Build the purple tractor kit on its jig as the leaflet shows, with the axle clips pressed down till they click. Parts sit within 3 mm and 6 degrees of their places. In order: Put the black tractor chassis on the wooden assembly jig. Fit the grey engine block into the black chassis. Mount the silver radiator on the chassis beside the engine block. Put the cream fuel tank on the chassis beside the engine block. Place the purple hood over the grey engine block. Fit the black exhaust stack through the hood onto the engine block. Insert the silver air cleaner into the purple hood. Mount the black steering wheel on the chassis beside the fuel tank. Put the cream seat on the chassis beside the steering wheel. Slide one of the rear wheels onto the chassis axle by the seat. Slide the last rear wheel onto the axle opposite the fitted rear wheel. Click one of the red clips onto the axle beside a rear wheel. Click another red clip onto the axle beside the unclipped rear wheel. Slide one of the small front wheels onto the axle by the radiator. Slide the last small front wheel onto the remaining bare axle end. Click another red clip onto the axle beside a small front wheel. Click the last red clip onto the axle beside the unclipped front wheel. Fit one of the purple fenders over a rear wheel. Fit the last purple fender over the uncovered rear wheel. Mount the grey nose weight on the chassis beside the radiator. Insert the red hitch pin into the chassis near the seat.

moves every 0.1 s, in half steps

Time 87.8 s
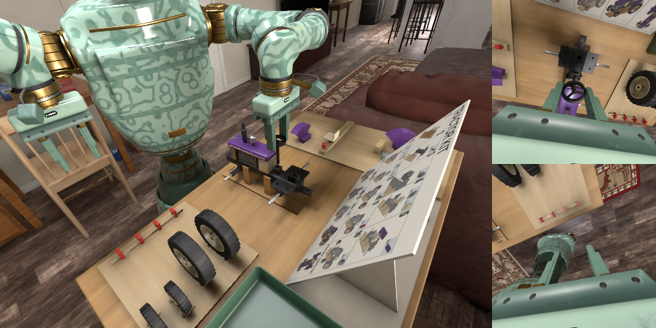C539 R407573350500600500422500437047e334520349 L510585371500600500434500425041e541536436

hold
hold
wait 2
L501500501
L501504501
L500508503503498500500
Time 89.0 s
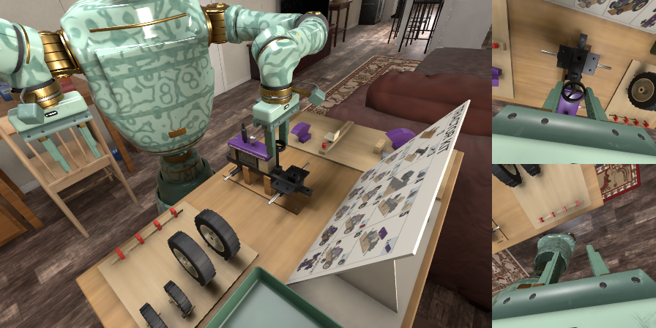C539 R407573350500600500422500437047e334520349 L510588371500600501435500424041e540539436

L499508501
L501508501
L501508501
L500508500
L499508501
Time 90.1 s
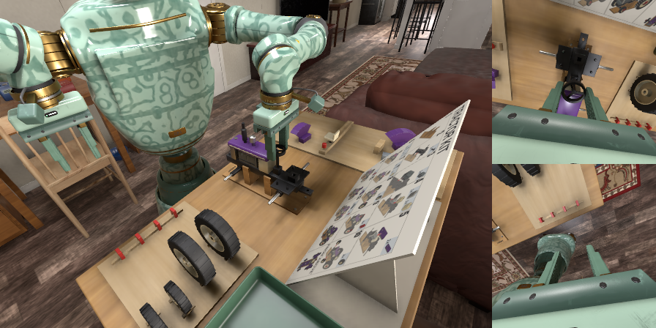C539 R407573350500600500422500437047e334520349 L510591371500600500435500424041e540541436

hold
hold
L500500500500500500512
hold
hold
hold
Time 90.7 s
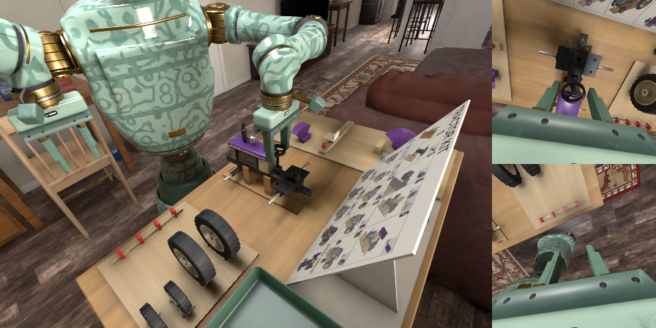C539 R407573350500600500422500437047e334520349 L510592370500600501435500424053e540541436

L500490503
L501470504
L512458513
L538466538
L563484562501500501500
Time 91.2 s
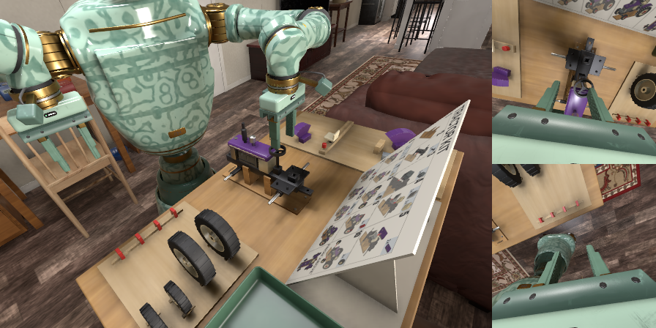C539 R407573350500600500422501437047e334520349 L514585374500600500435500424053e543537440

L575502572
L575516575501500501500
L575524575503500503500
L574530573
L571536573
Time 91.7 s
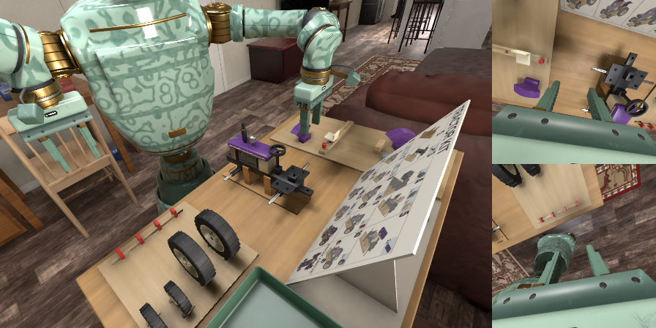C539 R407573350500600500422501437047e334520349 L536590396498600501435500424053e551540464

L571540573501502501500
L570540572
L568542570503500500500
L565542570503500500500
L560538562501500501500
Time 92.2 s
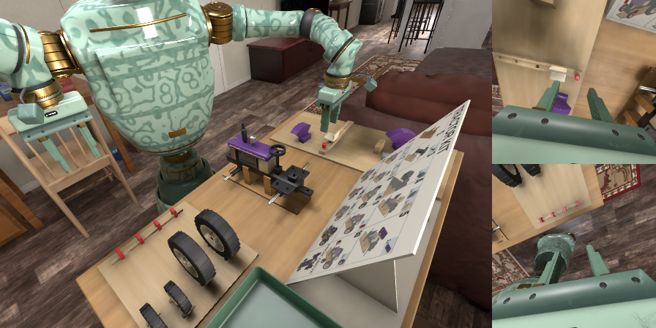C539 R407573350500600500422500437047e334520349 L553601413497600503434500425053e552543484

L545530548
L529518531
L512508513501500499500
L503502503
hold
hold
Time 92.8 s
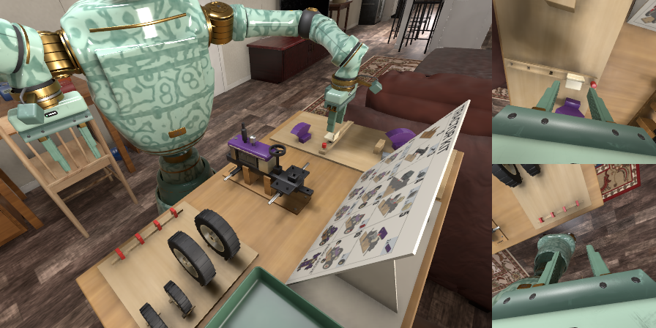C539 R407573350500600500422500437047e334520349 L561606420496600504434500425053e551543489

L497514500
L497532500499498501500
L500542500
L500542500499500501493
L499532501
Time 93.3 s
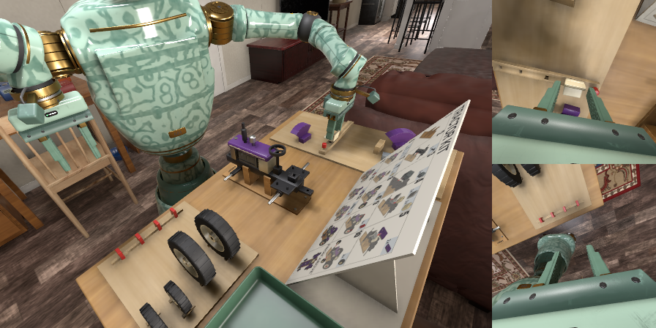C539 R407573350500600500422500437047e334520349 L561614420495600503435499424046e551546488

L499520501
L500510500
hold
hold
L499498501500500500460
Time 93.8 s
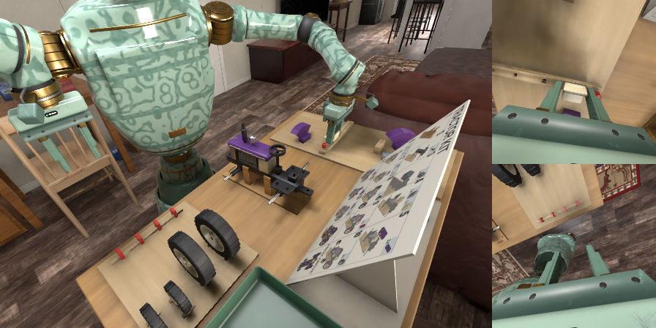C539 R407573350500600500422500437047e334520349 L561617420495600503435499424046e550547488

L499498501500500500460
L500498500500500500490
L500498500500500500490
L499500501499500499490
hold
hold
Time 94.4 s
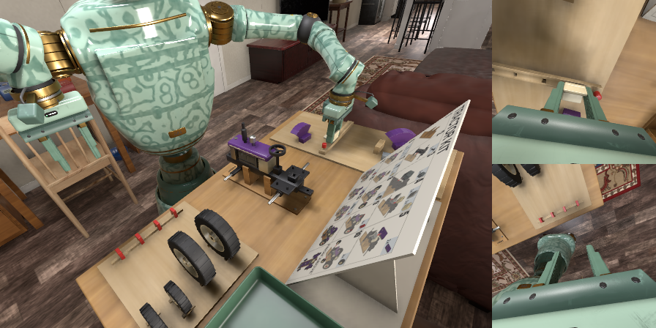C539 R407573350500600500422500437047e334520349 L560617420496600502435499424037e550546489

L500498500
hold
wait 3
L500478500
L497458497
L488452481
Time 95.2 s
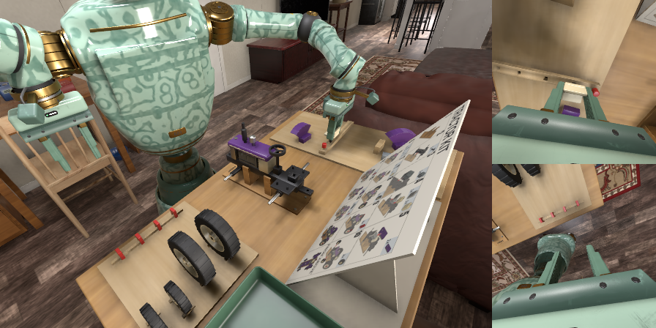C539 R407573350500600500422500437047e334520349 L560613420496600502435499424037e551545489

L477454461
L466464436501500499500
L456472421500500497500e504502428
L452476416e501500422
L451476415497500497500e497500421
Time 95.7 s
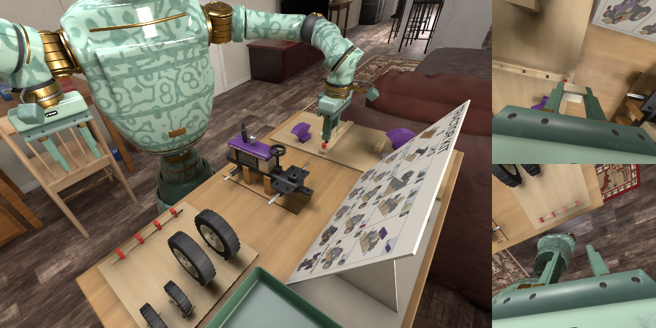C539 R407573350500600500422500437047e334520349 L551603403497600502435500424037e551545474

L451478415
L451476415496500498500
L449476416
L449476419497500497500
L446476422
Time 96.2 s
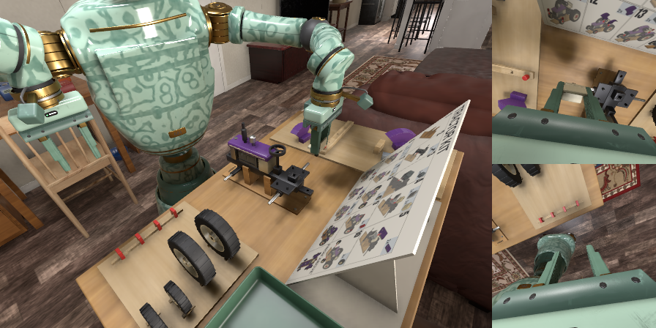C539 R407573350500600500422500437047e334520349 L537597379499600501435500424037e547544451

L440476424
L436478434497500497500
L435482445
L452494466
L471508481
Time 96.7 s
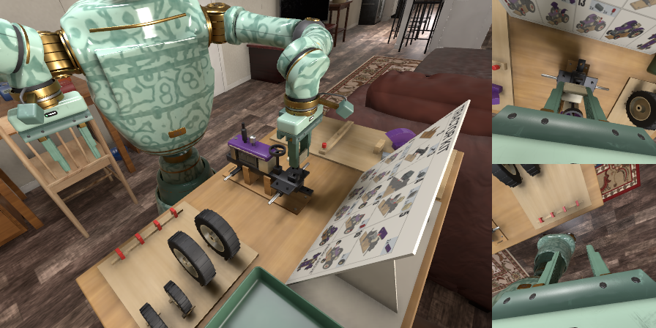C539 R407573350500600500422500437047e334520349 L521593363501600500435500424037e539542433

L488508492
hold
hold
hold
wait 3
L500498503
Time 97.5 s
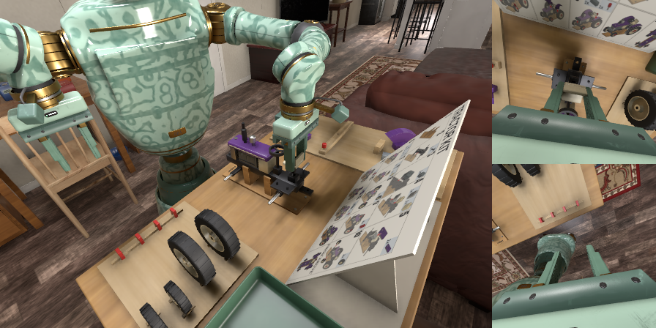C539 R407573350500600500422500437047e334520349 L519594362500600499435500424037e538543432

hold
hold
hold
L500502500
L500506500499500501500
L500508500
